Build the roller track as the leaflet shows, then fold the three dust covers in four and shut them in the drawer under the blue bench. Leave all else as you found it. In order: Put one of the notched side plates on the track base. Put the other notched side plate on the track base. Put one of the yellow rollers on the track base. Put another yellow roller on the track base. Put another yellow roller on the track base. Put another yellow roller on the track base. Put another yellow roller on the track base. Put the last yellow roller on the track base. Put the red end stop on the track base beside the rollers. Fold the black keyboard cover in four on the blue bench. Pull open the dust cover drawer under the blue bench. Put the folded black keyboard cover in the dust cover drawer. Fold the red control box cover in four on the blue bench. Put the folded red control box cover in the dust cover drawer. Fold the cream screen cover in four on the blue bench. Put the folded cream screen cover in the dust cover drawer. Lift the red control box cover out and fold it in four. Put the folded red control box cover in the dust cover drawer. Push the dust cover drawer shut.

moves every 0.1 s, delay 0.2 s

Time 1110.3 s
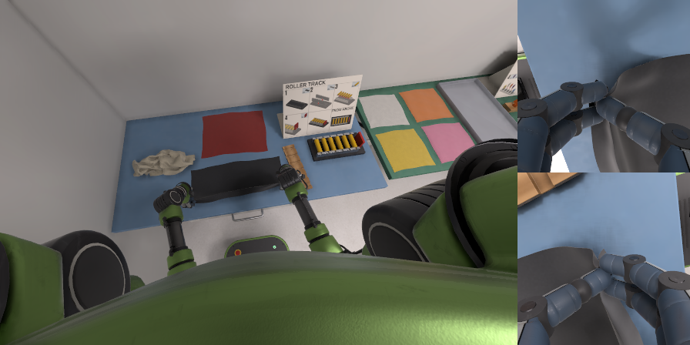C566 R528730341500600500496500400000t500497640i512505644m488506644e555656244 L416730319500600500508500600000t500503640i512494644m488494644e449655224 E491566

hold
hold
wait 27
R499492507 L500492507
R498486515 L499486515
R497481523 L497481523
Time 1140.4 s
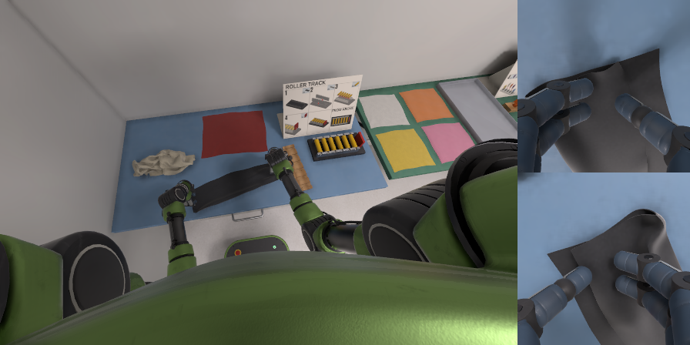C566 R516736365500600500502500400020t500481646i512517647m488518647e546656270 L415736323500600500498500600019t500519646i512482647m488482647e446656229 E491566

R500500499500499500500
R500502499 L500502500
R500504499 L500505501
R501506500 L499506501
R501507500 L500507501
R501506500 L500506500
R500504499
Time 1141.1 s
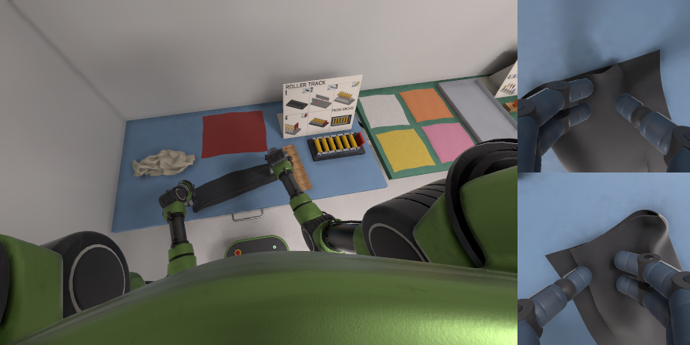C566 R516737365500600500503500400020t500481646i512517647m488518647e546656271 L415737324500600500498500600019t500519646i512482647m488482647e446656229 E491566

R500503499 L500504499
R500503499
L500502499
hold
hold
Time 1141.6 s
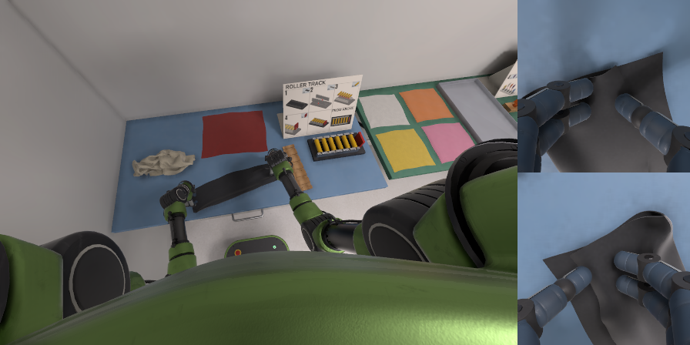C566 R516739365500600500503500400020t500481646i512517647m488518647e545656271 L415739324500600500498500600019t500519646i512482647m488482647e446656230 E491566

Rt500501500 Lt500499500
Rt500506498i500496499m500496499 Lt500495498i500503499m500503499
Rt500511496i500492497m500492497 Lt500491497i500506498m500506498
Rt500513495i500490497m500490497 Lt500490496i500508497m500508497
Rt500511495i500490497m500491497 Lt500491497i500508498m500508498
Rt500508497i500492498m500492498 Lt500490496i500509497m500509497
Rt500508497i500492497m500492497 Lt500490496i500509497m500509497
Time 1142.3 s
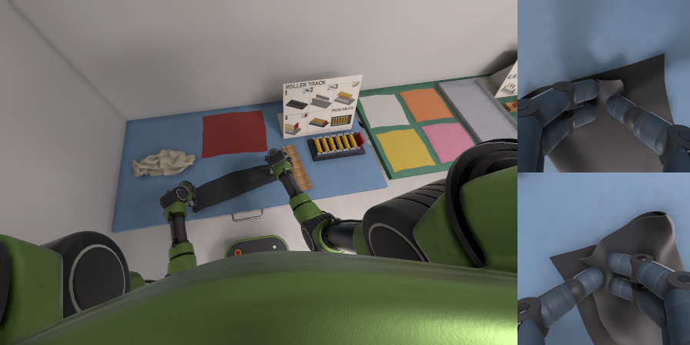C566 R516740366500600500503500400000t500492641i512510644m488510644e545656271 L415740324500600500498500600004t500509642i512489644m488488644e446656230 E491566

Rt500509496i500491496m500492497 L501500500t500490496i500509497m500509497
Rt500513494i500488495m500489496 Lt500490496i500509497m500509497
R501501500t500516491i500485493m500486494 Li500509497
Rt500517491i500485493 L500500499t500492496i500508497
Rt500518489i500483492m500484492 L500500499t500490495i500510496m500509497
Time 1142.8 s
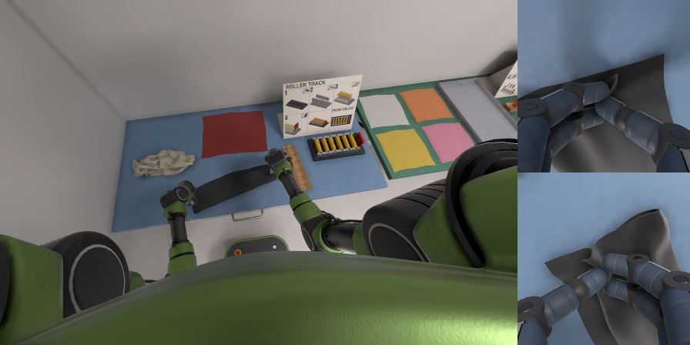C566 R516740366500600500503500400000t500494641i512508644m488507644e545656271 L415740324500600500498500600000t500502640i512495643m488495643e446656230 E491566

R500500499t500519489i500482492 Lt500483489i500516492m500515493
Ri500482491m500483491 Lt500482488m500516492
Rt500520488m500483492 Li500516492
Ri500482491 Li500516492m500515492
Lt500484490
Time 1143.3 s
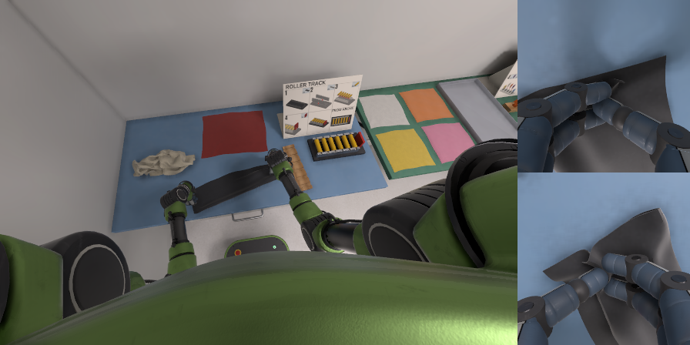C566 R516740366500600500503500400000t500495641i512507644m488506644e545656272 L415740324500600500498500600000t500499639i512498643m488498643e446656230 E491566

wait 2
Lt500483490
hold
R501499499 L500498499m500515492
R501495499 L500495499t500483489i500516491
R501491499 L500491499
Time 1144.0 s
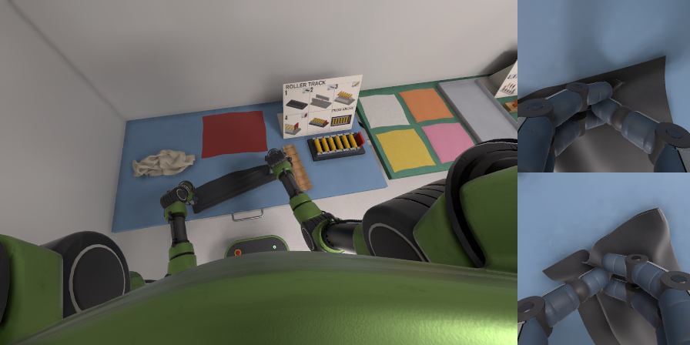C566 R516740366500600500503500400000t500495641i512507644m488506644e545656271 L415740324500600500498500600000t500499640i512498643m488498643e446656230 E491566

R501487499 L501487498
R501484498 L501484497
R502482497i500482491 L501481496
R503479497 L501479496
R504476497 L501477495
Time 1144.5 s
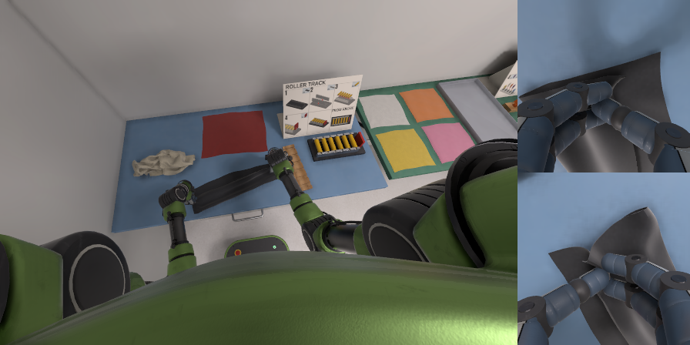C566 R516736365500600500503500400000t500496641i512507644m488505644e546656270 L415736324500600500498500600000t500499640i512498643m488498643e446656229 E491566

R503478497 L501479495
L501485496
hold
R501497499
hold
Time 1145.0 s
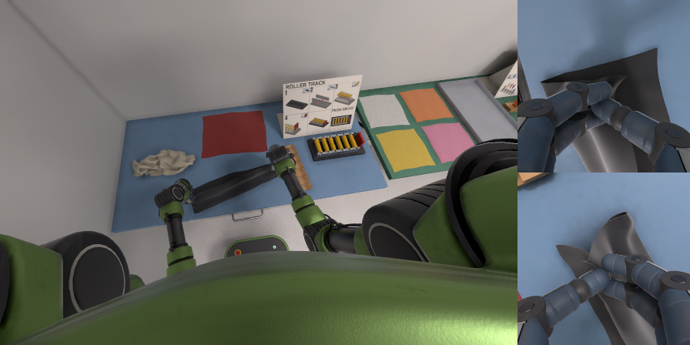C566 R517729364500600500503500400000t500496641i512507644m488505644e547657267 L415729322500600500498500600000t500499640i512498643m488498643e447656226 E491566

hold
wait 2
R500489504 L499489502
R499479508 L498478504
R498470512 L498469507
R498467513 L498465508
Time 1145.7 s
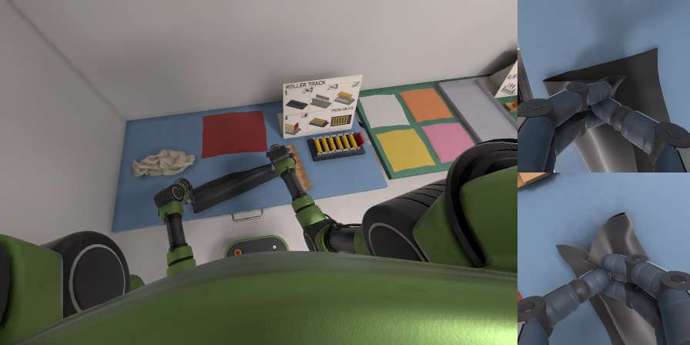C566 R517728365500600500503500400000t500496641i512507644m488505644e547657267 L415728322500600500498500600000t500499640i512498643m488498643e448655226 E491566

R498465514 L498464508
R497465514 L498464508
R497465514 L498465508
R497465514 L497465509
R496465515 L496465511
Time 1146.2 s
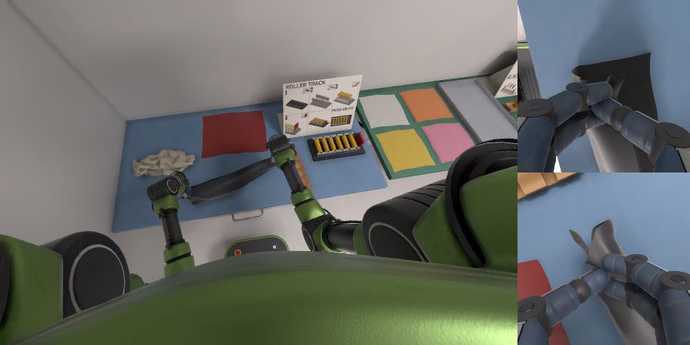C566 R516716370500600500503500400000t500496641i512507644m488505644e546656271 L414715326500600501498499600000t500499640i512498643m488498643e447656227 E491566

R495465516 L495466512
R494466516 L494467514
R494467517 L493468515m500515492
R493467517 L492468516
R493467517 L492468516
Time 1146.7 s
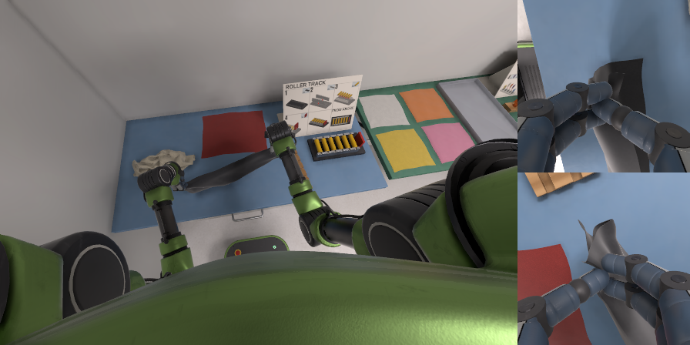C566 R514702376500600500503500400000t500496641i512507644m488505644e543655277 L413702330500600500498500600000t500499640i512498643m488498643e445657232 E491566

R492467517 L492468516
R493467516 L492467516
R493467517 L492467516
R493468516 L492469515
R495477512 L494477511
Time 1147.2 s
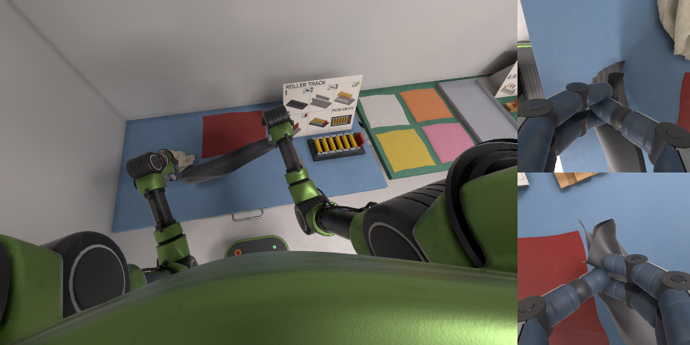C566 R511690382500600500503500400000t500496641i512507644m488505644e540653285 L410690337500600501498500600000t500499640i512498643m488498643e441657241 E491566

hold
R500494502
hold
hold
hold
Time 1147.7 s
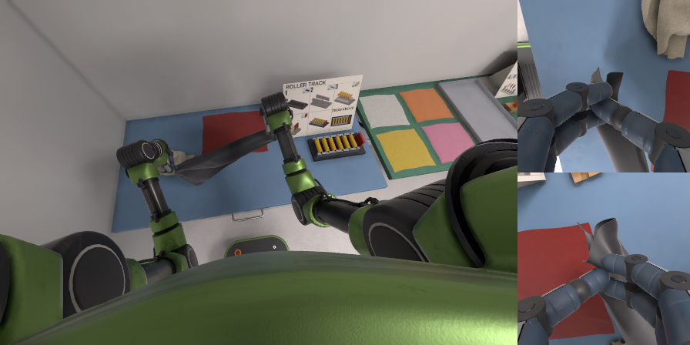C566 R509682387500600500503500400000t500496641i512507644m488505644e538650291 L408682341500600500498500600000t500499640i512498643m488498643e439657248 E491566

hold
hold
hold
hold
hold
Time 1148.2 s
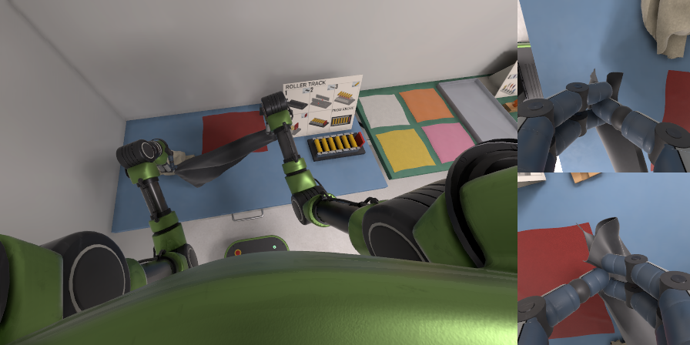C566 R509682387500600500503500400000t500496641i512507644m488505644e538650291 L408682341500600500498500600000t500499640i512498643m488498643e439657248 E491566

hold
R501500499
R501505499 L500501499
R501515498 L500502499
R500526497 L501504499
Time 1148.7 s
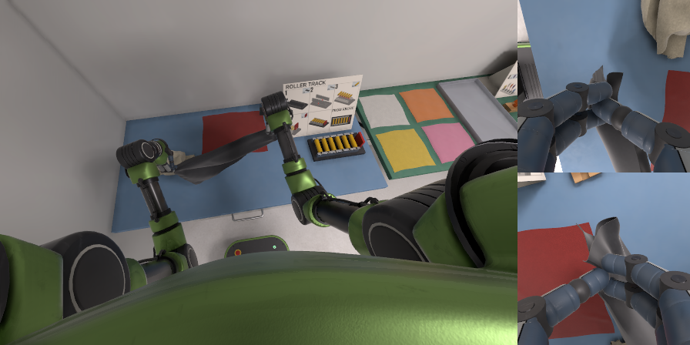C566 R509682387500600500503500400000t500496641i512507644m488505644e538650291 L408682341500600500498500600000t500499640i512498643m488498643e439657248 E491566

R500533496 L501505498
R500536495 L502505498
R500537495 L502505498
R500537495 L502504498
R500537496 L502505498
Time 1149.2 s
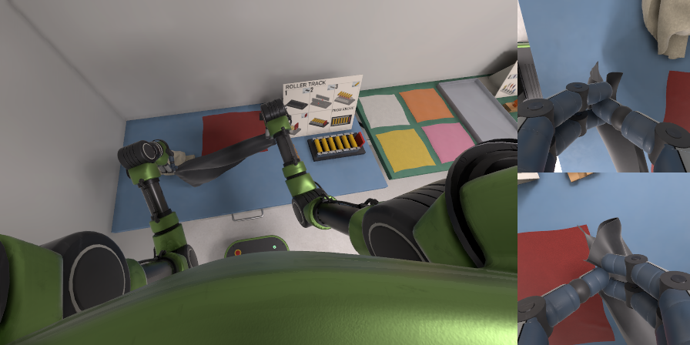C566 R509690386500600499503499400000t500496641i512507644m488505644e539651289 L408683341500600500498500600000t500499640i512498643m488498643e439657247 E491566

R500535495 L502505498
R501534494 L503506497
R502530492 L504508494
R505526488 L505512489
R507521485 L506515484
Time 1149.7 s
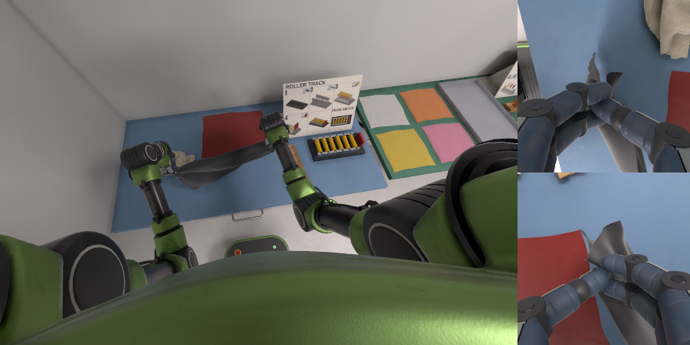C566 R509705385500600499503499400000t500496641i512507644m488505644e540652286 L409685340500600500498500600000t500499640i512498643m488498643e439657246 E491566

R509516482 L507517481
R510512480 L508519479
R510509480 L508520478
R510507479 L508521478
R510505480 L507521478
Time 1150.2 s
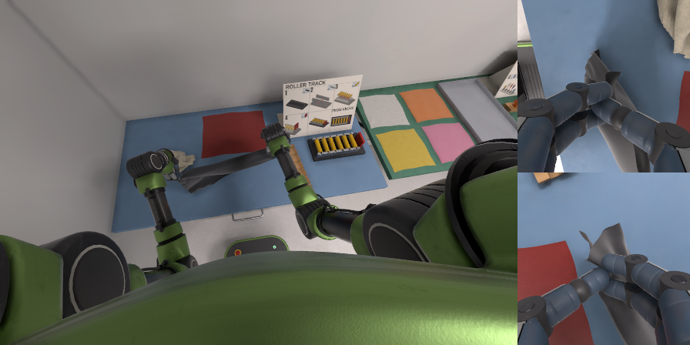C566 R511713380500600500503500400000t500496641i512507644m488505644e542654281 L411691335500600500498500600000t500499640i512498643m488498643e442657239 E491566

R510503479 L507521479
R510502479 L507521479
R510502479 L507520479
R510502479 L507520478
R510502479 L508520478
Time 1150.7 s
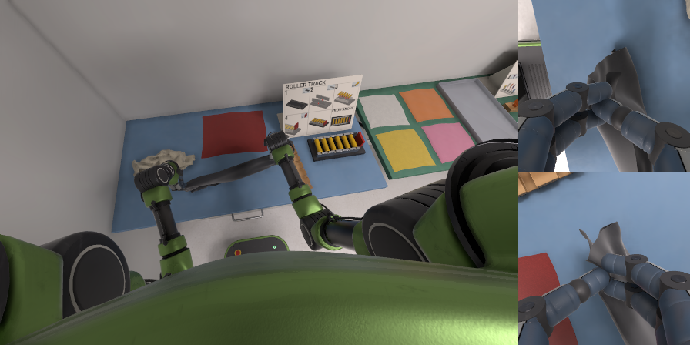C566 R515715372500600500503500400000t500496641i512507644m488505644e545656273 L414699327500600500498500600000t500499640i512498643m488498643e446656230 E491566

R510503479 L508521478
R509502480 L508521479
R509503479 L507521479
R509502480 L507521479
R510503479 L507521479
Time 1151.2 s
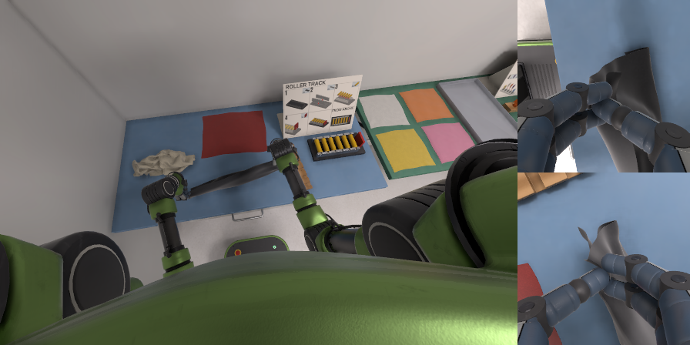C566 R518716364500600500503500400000t500496641i512507644m488505644e548657265 L417708320500600500498500600000t500499640i512498643m488498643e449654221 E491566

R509502482 L506518481
L504512487
R503500493
hold
hold
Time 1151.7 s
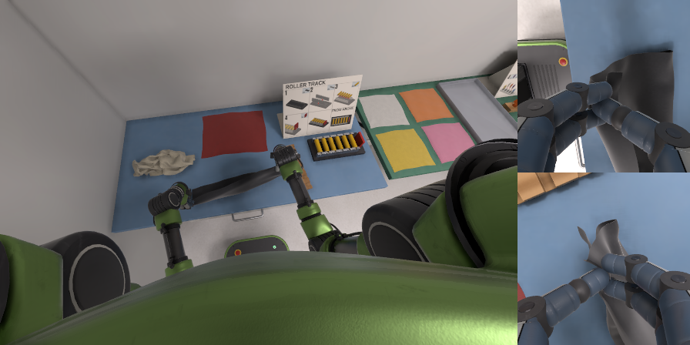C566 R521717357500600500503500400000t500496641i512507644m488505644e550657258 L419715313500600500498500600000t500499640i512498643m488498643e452652215 E491566

hold
hold
hold
R497496508 L497489507
R494493516 L493480516
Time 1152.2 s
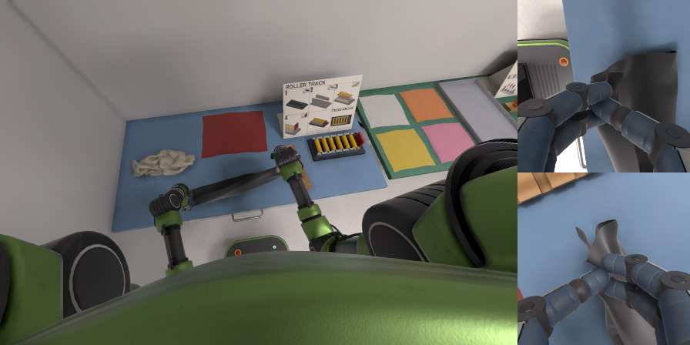C566 R522718357500600500503500400000t500496641i512507644m488505644e550657258 L420716312500600500498500600000t500499640i512498643m488498643e452652214 E491566

R490490524 L490472524
R489489527 L489470527
R488488528 L489469527
R489488527 L489469527
R489487527 L489468526
